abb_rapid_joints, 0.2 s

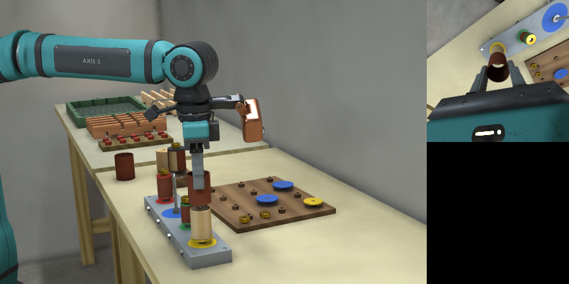R joints 33 -5 99 0 86 -25, 516 -292 161, 0 0 -100, 14 99 0, 42. Camera 338 -1430 517, 18 95 -24, 98 -19 -5
MoveAbsJ [32.8,-5.4,99.0,0.0,86.3,-24.6], vmax, fine, tool0;
g_MoveTo 42.5;

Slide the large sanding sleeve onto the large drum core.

MoveAbsJ [32.8,-5.5,100.5,0.0,84.9,-24.6], vmax, fine, tool0;
g_MoveTo 41.5;
